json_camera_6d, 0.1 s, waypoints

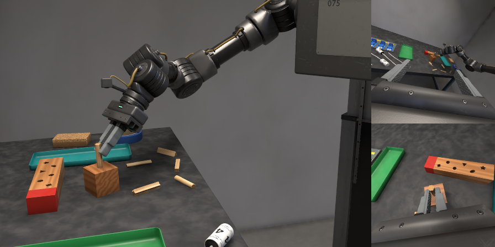R -196 61 964, -52 82 -24, -65 -19 74, 12. L 376 -107 746, -97 13 18, 10 -45 88, 110. Camera 418, -3 -96 -27
{"right": {"position": [-0.196, 0.061, 0.964], "rotation": [-0.561, -0.536, -0.631, -0.648, -0.191, 0.737], "gripper": 0.012}, "left": {"position": [0.376, -0.107, 0.746], "rotation": [-0.200, -0.881, -0.429, 0.103, -0.455, 0.885], "gripper": 0.110}}

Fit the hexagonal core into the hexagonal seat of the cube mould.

{"right": {"position": [-0.195, 0.071, 0.967], "rotation": [-0.557, -0.531, -0.638, -0.651, -0.198, 0.733], "gripper": 0.000}, "left": {"position": [0.376, -0.107, 0.746], "rotation": [-0.200, -0.881, -0.429, 0.103, -0.454, 0.885], "gripper": 0.110}}
